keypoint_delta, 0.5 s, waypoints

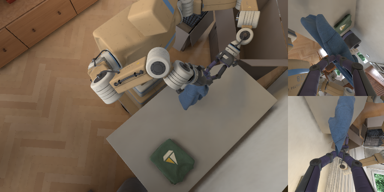R 238 707 287, 62 73 29, -55 14 83, 0, tips 0 -5 147, 0 8 148. L 296 869 338, -56 56 -61, 33 -51 -79, 0, tips 0 7 147, 0 -8 147. Base. Camera 1941, -1 96 28, 100 2 0

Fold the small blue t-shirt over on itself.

R498499499502499501502499501t500525485i500464476 L500501500500501500500501500t500474485i500535478 B500501500
